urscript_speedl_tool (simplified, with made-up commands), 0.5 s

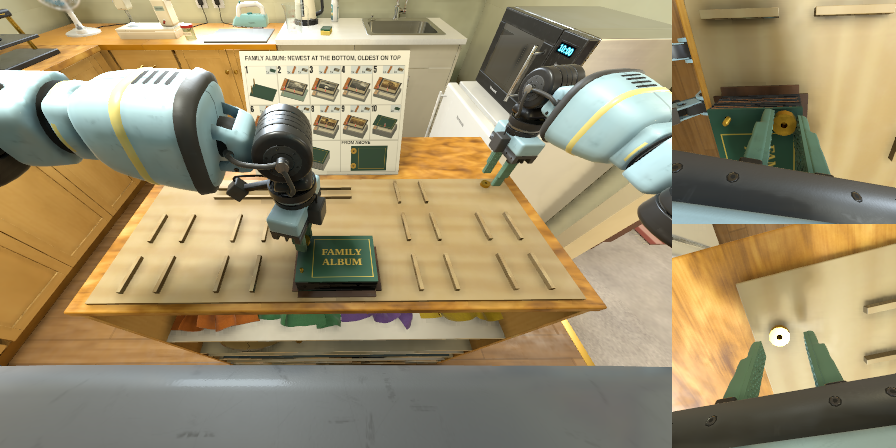R 411 384 463, 2 100 -3, 1 -3 -100, 42. L -63 363 246, 0 100 1, 25 -1 97, 22. Base. Head 0 52. Camera 436, 0 79 62, 100 0 0

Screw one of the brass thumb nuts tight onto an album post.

right: speedl(in_tool([0.000, 0.000, 0.000, 0.00, 0.00, 0.00]), a=5)
right: rq_move(157)
left: speedl(in_tool([0.000, -0.001, 0.001, 0.00, 0.00, 2.14]), a=5)
left: rq_move(221)
set_base([0.000, 0.000, 0.000])
set_head([0.00, 0.00])
